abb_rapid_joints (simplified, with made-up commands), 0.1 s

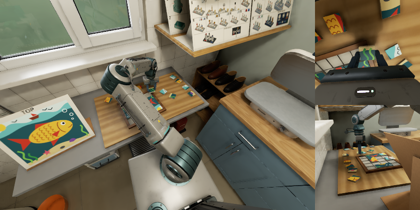R joints -32 61 -63 91 59 66 -43, 623 -58 901, 0 0 -100, -4 -100 0, 47. Torso joints 534. Camera -7 125 1537, 57 -21 -79, -35 -94 0
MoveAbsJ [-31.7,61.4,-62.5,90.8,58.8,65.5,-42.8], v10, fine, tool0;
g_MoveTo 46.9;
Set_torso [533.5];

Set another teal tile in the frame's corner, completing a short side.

MoveAbsJ [-35.0,59.3,-60.3,94.8,57.7,62.0,-51.5], v300, fine, tool0;
g_MoveTo 37.1;
